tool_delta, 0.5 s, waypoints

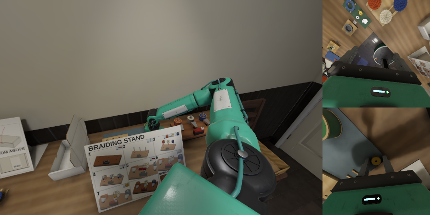R -41 660 553, 0 100 0, 96 0 -29, 40. L -657 307 -17, 0 100 0, 60 0 80, 110. Base. Head -53 35. Camera 683, 0 58 82, 100 0 0

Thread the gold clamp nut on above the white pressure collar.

R500500502500500500460 L500500500 B500500500
